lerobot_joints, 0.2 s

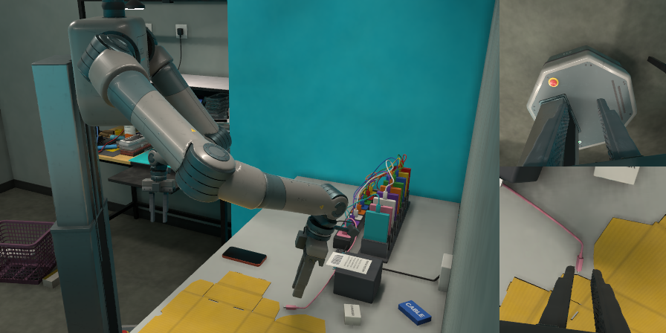R joints 53 49 -77 76 79 -81 33, 543 -414 892, -26 3 -97, -13 -99 0, 24. L joints 40 -11 143 112 152 81 124, 85 328 736, -4 -23 -97, 99 -16 0, 40. Torso joints 938. Base. Camera 355 -1421 1605, 6 94 -35, 100 -6 0
{"right_j1.pos": 52.7, "right_j2.pos": 48.9, "right_j3.pos": -77.1, "right_j4.pos": 76.1, "right_j5.pos": 78.5, "right_j6.pos": -81.4, "right_j7.pos": 33.3, "right_grip.pos": 19, "left_j1.pos": 40.2, "left_j2.pos": -11.1, "left_j3.pos": 142.6, "left_j4.pos": 111.7, "left_j5.pos": 151.7, "left_j6.pos": 81.0, "left_j7.pos": 124.1, "left_grip.pos": 32, "t1.pos": 938.4, "forward.pos": 0.0, "left.pos": 0.0, "turn_left.pos": 0.0}

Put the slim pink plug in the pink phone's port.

{"right_j1.pos": 51.6, "right_j2.pos": 48.2, "right_j3.pos": -77.3, "right_j4.pos": 75.3, "right_j5.pos": 78.1, "right_j6.pos": -80.2, "right_j7.pos": 33.4, "right_grip.pos": 17, "left_j1.pos": 40.2, "left_j2.pos": -11.1, "left_j3.pos": 142.6, "left_j4.pos": 111.7, "left_j5.pos": 151.8, "left_j6.pos": 81.0, "left_j7.pos": 124.0, "left_grip.pos": 32, "t1.pos": 938.3, "forward.pos": 0.0, "left.pos": 0.0, "turn_left.pos": 0.0}
